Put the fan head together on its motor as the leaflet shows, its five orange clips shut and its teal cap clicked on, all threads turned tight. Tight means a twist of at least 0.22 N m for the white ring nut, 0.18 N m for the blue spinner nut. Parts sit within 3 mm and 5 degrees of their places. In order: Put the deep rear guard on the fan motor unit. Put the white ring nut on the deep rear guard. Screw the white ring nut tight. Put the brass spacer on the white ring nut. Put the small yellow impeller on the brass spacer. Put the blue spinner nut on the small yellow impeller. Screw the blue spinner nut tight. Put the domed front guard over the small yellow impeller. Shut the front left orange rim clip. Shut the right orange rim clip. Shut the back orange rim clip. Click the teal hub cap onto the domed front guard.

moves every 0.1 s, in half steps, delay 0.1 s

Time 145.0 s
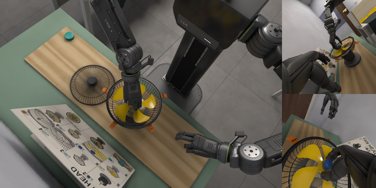C566 R514693326499600503527503404036t513515604i520563605m505563605r491535555l482534549e476611403 L559683285464592513586539467070t513502605i520420605m505420606r492466555l482467550e662640298

R501496497496394498500
R498498501498382497500
R499498506499370496500e495612467
R501496504498362494500
R504496502498356494500e537562416
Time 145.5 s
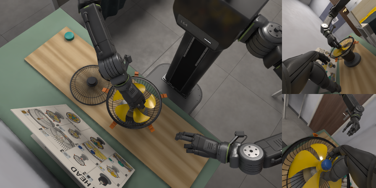C566 R513693325498600502585503447036t513515604i520563605m505563605r491534555l482533550e471629404 L559683285464592513586539467070t513502605i520420605m505420606r492466555l482467550e662640298

R504498502499374496500t500505500i500496500m501496500e543532414 Le498496497
R504498502498416497500t500511500i500490500m501490500
Rt500505499i499499500m500499500
R501498504500486500500t500501500i499500500m500500501
Rt500505499i499498500m500498499
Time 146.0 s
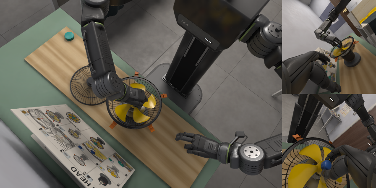C566 R514692324500600500600500509027t513520604i520559605m505559605r491534555l482532550e477636392 L560683284464592513586539467070t513502605i520420605m505420606r492466555l482467550e661639298

R499498503501502502500t501514497i499492499m500492498r500500498l501500498
R501500502499522503500t502522493i499489497m499488496
R499500503499562503500t502522493i499490497r500500497e477484540
R499500503498602501500t501516495i499493498m499492497l501500498
R499498503500628500500t501515496m500493498r500500498e466448577
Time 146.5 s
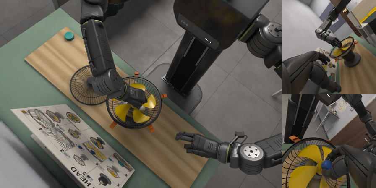C566 R514693325499600500600501492022t513522604i520557605m505558605r491534553l482533548e476636393 L560683285464592513586539467070t513502605i520420605m505420606r492466555l482467550e661639298

R499498503499636498500t501517495i499492498m500492497r500500498l501500498
R499498503498632497500t501519494i499490498m500490497r500500498l500500498e499396544
R501498502496624498500t501521493i499489497m500489496r500500498
R501498502496602498500r500500498l500500498
R501498502496580498500m500491497r500501498
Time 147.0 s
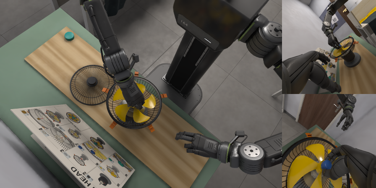C566 R514693325498600501553502415022t513522604i521556605m505557605r492533550l482533545e475614403 L560683285464592513586539466070t513502605i520420605m505420606r492466555l482467550e661640298

R501498504499562496500r500501498l500501498e576392462
R501498504501554497500
R501500504502550499500
R499500503500564500500t504522493i498491498r500501499l500501499e458558517
R497498502498590501500
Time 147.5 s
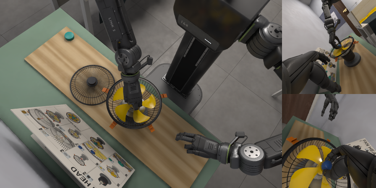C566 R514693325500600502521502402022t510522604i521556605m505557605r492534548l482534543e483602400 L560683284464592513586539467070t513502605i520420605m505420606r492466555l482467550e661640298

R497498502498618501500
R498498501498636501500e513538445
R498498501498642501500i498489497m500489496r500501499l500501500e542514420
R498498501497644502500e565498407
R498500501499644503500e593474399
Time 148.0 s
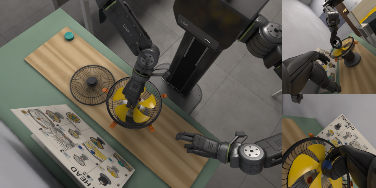C566 R514693325501600501445502416022t513522604i521557605m505557605r492536547l482535543e481611395 L560683285464592513586539467070t513502605i520420605m505420606r492466555l482467550e662640298

R499500503501646504500e624452398
R499498503502626503500e625446414
R499498503501586504500
R499498503499546503500
hold
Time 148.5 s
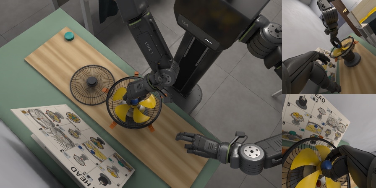C566 R514693324500600500402500482022t512522604i520556605m505557605r492536547l481535543e500604379 L560683284463592513586539467070t513502605i520420605m505420606r492466555l482467550e661640298

hold
hold
hold
Rt503513497i499495499m500495499
R498498504502498499500t500501500i500499500m500499500
Rt500499500i500501500m500501500
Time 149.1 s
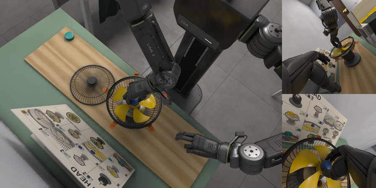C566 R514693324500600499401500487022t512522604i520556605m505557605r492536547l481535543e502603377 L560683285464592513586539467070t513502605i520420605m505420606r492466555l482467550e661640298

R498500504502496499500t500499500i500502500m500501500
Rt500499500i500503500m500502500
R501500504500490500500t500498500i500503500m500503500
R501500504500454500500t501495500i500505500m500505500r500500501l500500501e486488519
R501500504500414500500r500498505l501498504e446502545
